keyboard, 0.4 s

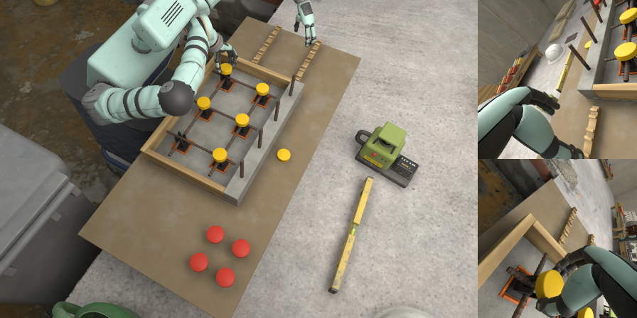R -46 917 861, 6 96 -29, 69 17 70, 39, tips 13 12 104, 18 63 105, 3 64 105. L 224 854 947, 0 100 0, -44 0 90, 66, tips 13 0 105, 18 -79 105, 3 -79 105. Base. Camera 1217, 0 88 47, 100 0 0

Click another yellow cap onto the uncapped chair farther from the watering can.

R> d1 f2 x15
